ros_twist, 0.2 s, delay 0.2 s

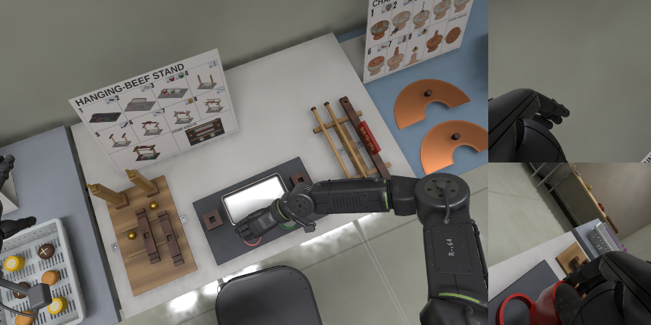R 369 -5 92, 9 25 -96, -34 92 21, 50, tips 14 10 107, 22 74 108, 2 71 105, -10 84 102, -23 83 89. L 470 341 574, 60 -6 -80, -80 7 -60, 81, tips 13 10 103, 18 -89 104, 3 -89 105, -11 -90 102, -24 -88 86. Base. Camera 295 45 1047, 27 -7 -96, -25 -97 0

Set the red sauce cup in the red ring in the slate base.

right_twist: {linear: {x: -0.004, y: 0.001, z: -0.002}, angular: {x: 0.00, y: 0.01, z: 0.02}}
right_gripper: {position: 0.035}
right_thumb: {thumb_x: 0.000, thumb_y: 0.000, thumb_z: 0.000}
right_index: {index_x: 0.000, index_y: 0.000, index_z: 0.000}
right_middle: {middle_x: 0.000, middle_y: 0.000, middle_z: 0.000}
right_ring: {ring_x: 0.000, ring_y: 0.000, ring_z: 0.000}
right_little: {little_x: 0.000, little_y: 0.000, little_z: 0.000}
left_twist: {linear: {x: 0.000, y: 0.000, z: 0.000}, angular: {x: 0.00, y: 0.00, z: 0.00}}
left_gripper: {position: 0.081}
left_thumb: {thumb_x: 0.000, thumb_y: 0.000, thumb_z: 0.000}
left_index: {index_x: 0.000, index_y: 0.000, index_z: 0.000}
left_middle: {middle_x: 0.000, middle_y: 0.000, middle_z: 0.000}
left_ring: {ring_x: 0.000, ring_y: 0.000, ring_z: 0.000}
left_little: {little_x: 0.000, little_y: 0.000, little_z: 0.000}
cmd_vel: {linear: {x: 0.000, y: 0.000}, angular: {z: 0.00}}
